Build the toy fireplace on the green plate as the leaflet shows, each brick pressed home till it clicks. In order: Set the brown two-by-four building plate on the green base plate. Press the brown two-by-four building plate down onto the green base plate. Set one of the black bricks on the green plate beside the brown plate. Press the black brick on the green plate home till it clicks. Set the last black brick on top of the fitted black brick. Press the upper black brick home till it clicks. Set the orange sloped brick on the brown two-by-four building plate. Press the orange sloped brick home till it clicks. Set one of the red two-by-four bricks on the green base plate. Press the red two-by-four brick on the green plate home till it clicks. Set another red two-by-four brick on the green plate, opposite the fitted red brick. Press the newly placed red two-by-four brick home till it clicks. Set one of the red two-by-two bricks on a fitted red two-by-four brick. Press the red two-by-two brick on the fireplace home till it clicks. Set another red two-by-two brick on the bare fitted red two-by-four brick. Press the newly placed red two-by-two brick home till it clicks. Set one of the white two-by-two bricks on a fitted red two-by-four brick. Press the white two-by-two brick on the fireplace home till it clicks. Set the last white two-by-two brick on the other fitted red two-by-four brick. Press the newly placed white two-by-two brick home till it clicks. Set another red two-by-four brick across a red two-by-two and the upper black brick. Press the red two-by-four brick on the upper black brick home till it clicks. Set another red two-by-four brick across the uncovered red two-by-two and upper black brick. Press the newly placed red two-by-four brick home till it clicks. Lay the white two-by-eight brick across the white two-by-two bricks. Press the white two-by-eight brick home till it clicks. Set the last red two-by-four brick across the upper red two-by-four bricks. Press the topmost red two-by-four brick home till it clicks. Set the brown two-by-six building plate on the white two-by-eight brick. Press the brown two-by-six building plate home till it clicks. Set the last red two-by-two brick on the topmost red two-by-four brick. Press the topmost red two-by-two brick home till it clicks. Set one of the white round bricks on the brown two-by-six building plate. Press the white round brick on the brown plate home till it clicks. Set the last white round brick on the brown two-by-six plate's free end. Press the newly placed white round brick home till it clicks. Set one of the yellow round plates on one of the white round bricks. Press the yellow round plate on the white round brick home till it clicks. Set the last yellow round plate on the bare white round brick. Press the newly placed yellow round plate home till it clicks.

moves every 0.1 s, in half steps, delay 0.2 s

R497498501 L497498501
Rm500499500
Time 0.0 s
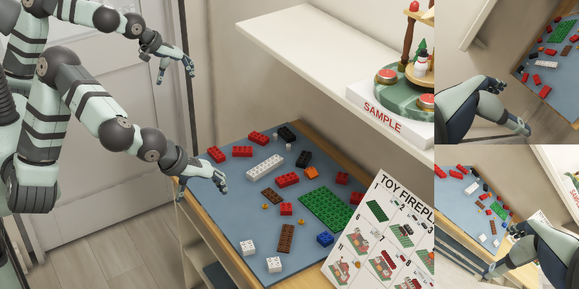C538 R480704467500600500592500540081t513490603i518589604m503590605r489590602e409636492 L460694577499600500408499461081t513510603i518411604m503411605r489410602e372637589

Ri498500500m500484499r500491501
Ri496500500m500463488r500464495 L496500499
Ri496500500m501453468r502446473
Ri497500500m502464463r502456456
Rm501484473r502480460
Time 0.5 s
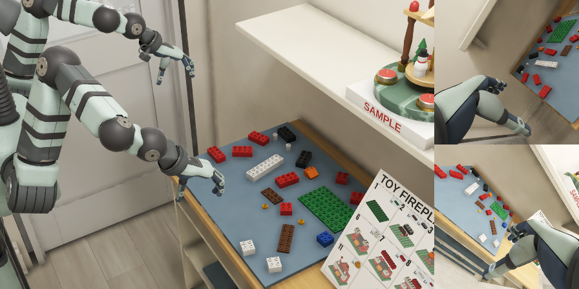C538 R480704467500600500592500540073t513490603i515589604m503562599r489566601e409636492 L460694577499600500408499461081t513510603i518411604m503411605r489410602e372637589

Rm501496488r501497478 L497498501
Rm500498494
Rm500500496r500500497
Rm500500497r500500499 B500499503
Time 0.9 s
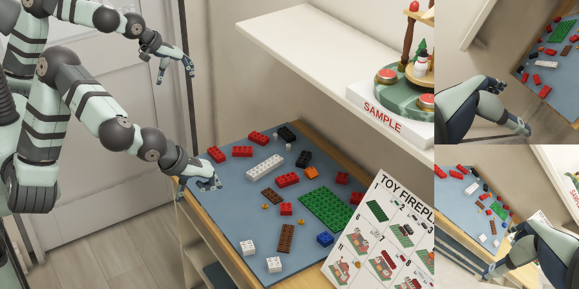C538 R480704467500600500592500540061t513490603i513589604m505537566r492534557e409636492 L460694577499600500408499461081t513510603i518411604m503411605r489410602e372637589

B500497510
B501494521
B501491532
B501489541
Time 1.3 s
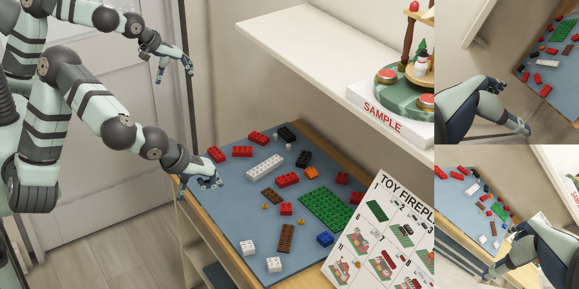C538 R481704469500600500591500542061t513489603i513589604m505537563r492534556e410636493 L459694579499600500409499459081t513510603i518411604m503411605r489410602e371637588

B501487550
B502484558
B502482565
B503481570
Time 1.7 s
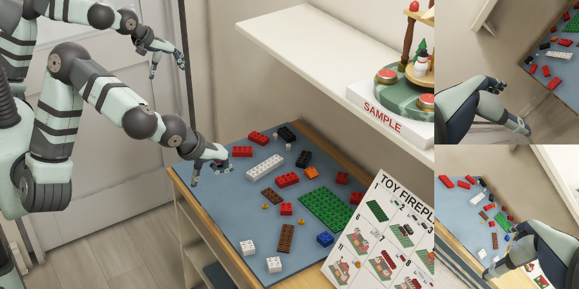C538 R488704481500600500586500551061t513489603i513589604m505537563r492534556e414636496 L453694587499600500414499449081t513510603i518411604m503411605r489410602e364637587

B503480574
B503479577
B503478580
B503478580
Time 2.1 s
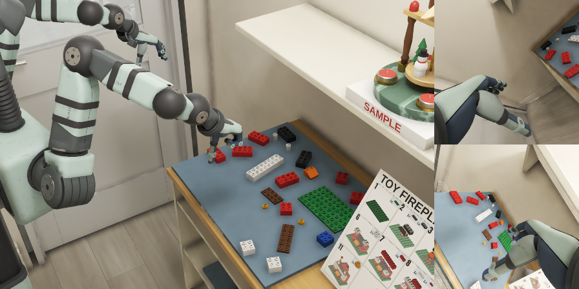C538 R497704507500600500571500570061t513489603i513589604m505537563r492534556e421636504 L438694603500600499429499430081t513510603i518411604m503411605r489410602e353637582

B503479577
B503480575
B503481570
B503482565
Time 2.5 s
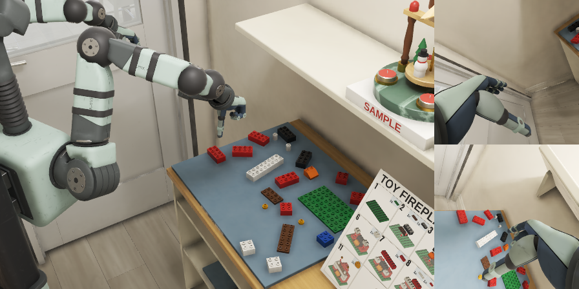C538 R499704535500600500552500585061t513489603i513589604m505537563r492534556e426636514 L419694614500600499447499415081t513510603i518411604m503411605r489410602e341637573

B502484559
B501486551
B501489542
B501491532
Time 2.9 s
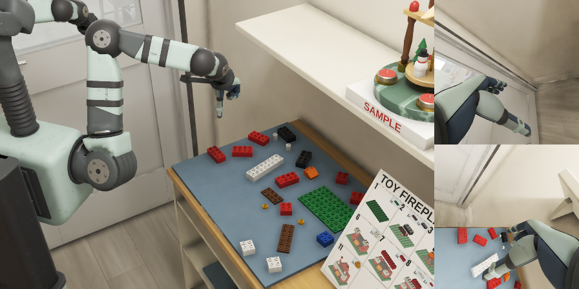C538 R496704558500600499535501594061t513489603i513589604m505537563r492534556e428636523 L403694620500600499465499407081t513510603i518411604m503411605r489410602e334637565

B501494522
B500497512
hold
R497498497
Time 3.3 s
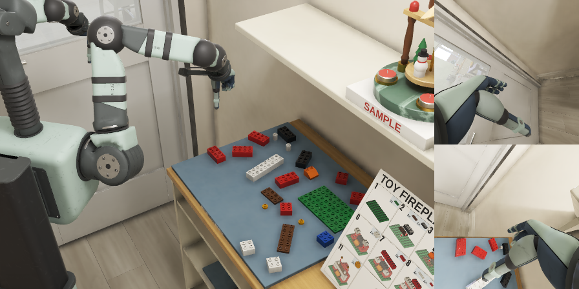C538 R493704568500600500527500596061t513489603i513589604m505537563r492534556e429636528 L395694621500600499473499404081t513510603i518411604m503411605r489410602e331637559

hold
hold
hold
hold
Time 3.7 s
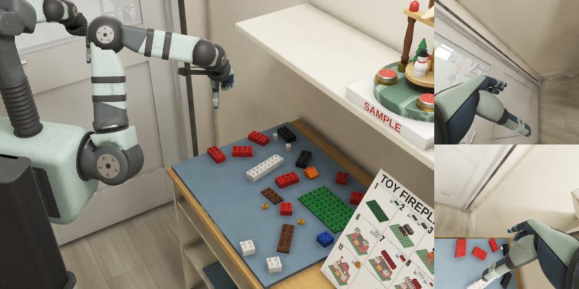C538 R493704568500600500526500596061t513489603i513589604m505537563r492534556e429636528 L394694621500600499473499404081t513510603i518411604m503411605r489410602e330637559

R497508499e501510502 L497508499e503510501
R497524497e501526502 L497524497e501528502
R497540497e501540504 L497540497e501540504
R499548498e504544505 L497550499e502544506
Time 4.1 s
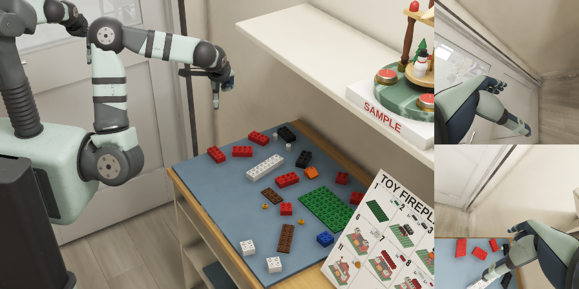C538 R493706568500600500526500596061t513489603i513589604m505537563r492534556e429636528 L394695621500600499473499404081t513510603i518411604m503411605r489410602e330637559

R500546500e504544505 L499548498e501544504
R499544498e501544504 L499542498e501544504
R497538497e500542500 L497538497e503542501
R497526497e499540496 L497526497e503540497
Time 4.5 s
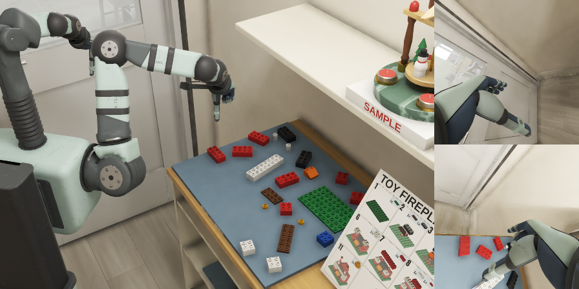C538 R493716568500600500526500596061t513489603i513589604m505537563r492534556e429645529 L394706621500600499473499404081t513510603i518411604m503411605r489410602e330646560

R497510499e499524496 L497510497e503524497
L499500498
hold
hold
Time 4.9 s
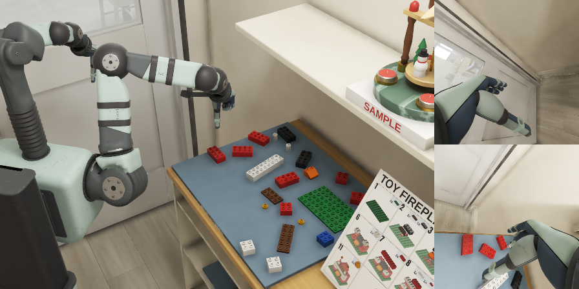C538 R493721568500600500526500596061t513489603i513589604m505537563r492534556e429653528 L394710621500600499473499404081t513510603i518411604m503411605r489410602e330654559

hold
E498500
E485498
E459496
E426492
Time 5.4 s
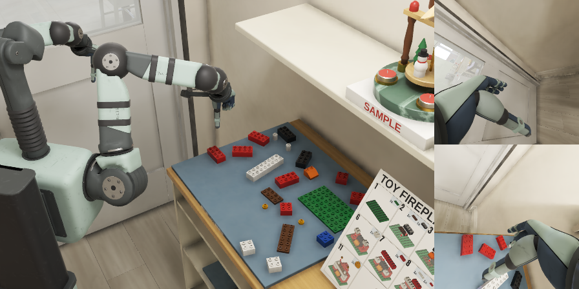C538 R493721568500600500526500596061t513489603i513589604m505537563r492534556e429653528 L394711621500600499473499404081t513510603i518411604m503411605r489410602e330654559

E395489
E370487
E356485
E351485
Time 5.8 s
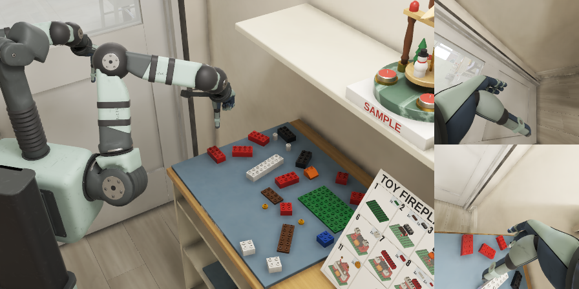C538 R493721568500600500526500596061t513489603i513589604m505537563r492534556e429653528 L394711621500600499473499404081t513510603i518411604m503411605r489410602e330654559

E358485
E376487
E404490
E438494
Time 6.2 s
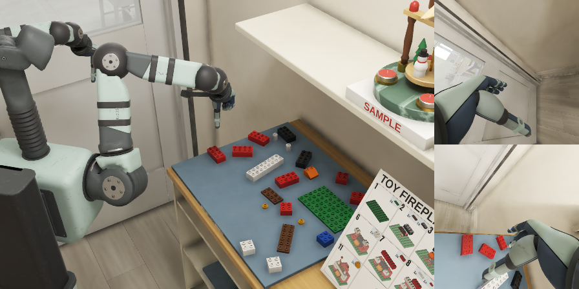C538 R493721568500600500526500596061t513489603i513589604m505537563r492534556e429653528 L394711621500600499473499404081t513510603i518411604m503411605r489410602e330654559

hold
hold
hold
hold
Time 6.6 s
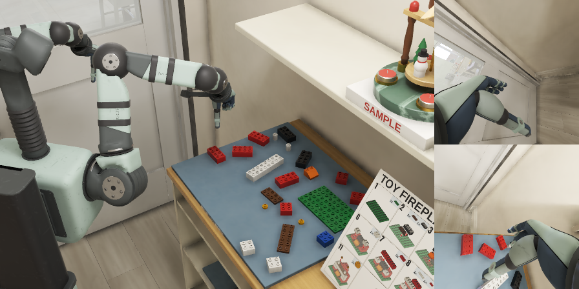C538 R493721568500600500526500596061t513489603i513589604m505537563r492534556e429653528 L394711621500600499473499404081t513510603i518411604m503411605r489410602e330654559

hold
hold
R506506486500506500500t500501500
R518516472500512500500t500504501i500497501
R538530452500522500500t500507501i500493501
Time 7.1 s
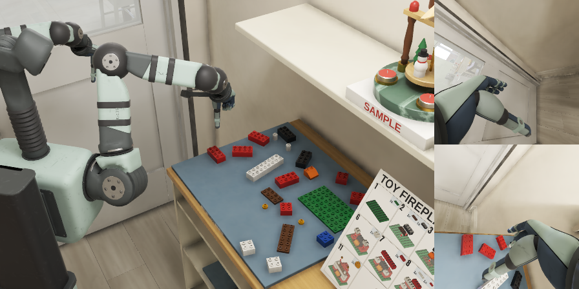C538 R493721568500600500527500596061t513489603i513589604m505537563r492534556e429653528 L394711621500600499473499404081t513510603i518411604m503411605r489410602e330654559

R555542434502532498500t500509498i500490497
R565552419502540498500t500510493i500489492
R571558413500542500500t500511489i500490489
R573560411500544500500t500510488i500491489e568516509
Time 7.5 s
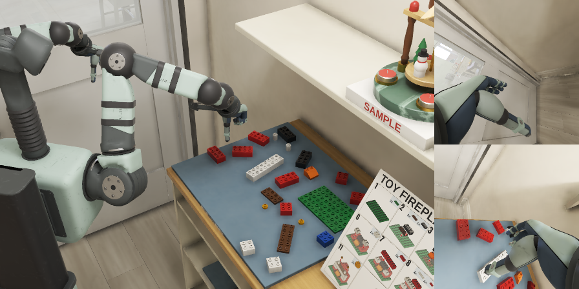C538 R502729556500600500545500589047t513498604i513579604m505537563r492534556e433653528 L394711621500600499473499404081t513510603i518411604m503411605r489410602e330654559

R571560411500544498500t500506497i500498500
R565558415500540498500t500511498i501490498m500500498r500500498
R557550425500536500500t500501498i500499498m500500499r500500499
R542538446498526500500t500500497i500499496m500500501r500500501
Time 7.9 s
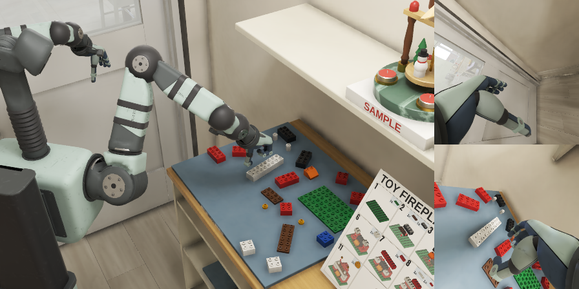C538 R517741540500600500569500573031t513509593i513569593m505537563r492534556e448655529 L394711621500600499473499404081t513510603i518411604m503411605r489410602e330654559

R524526468500516498500t500497499i500500498m500500501r500500501
R510514484500508498500t500500499i500500499
hold
hold
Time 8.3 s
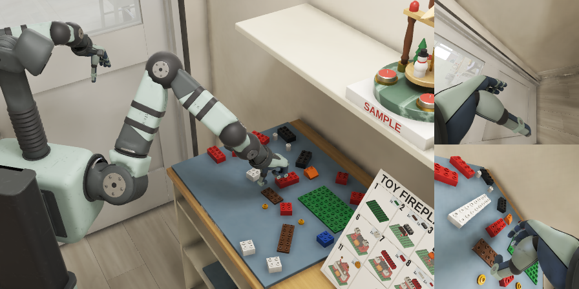C538 R527751527500600500582500557028t513511591i513566591m505537563r492534556e459659527 L394711621500600499473499404081t513510603i518411604m503411605r489410602e330654559

hold
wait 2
R496496500
hold
R496496498
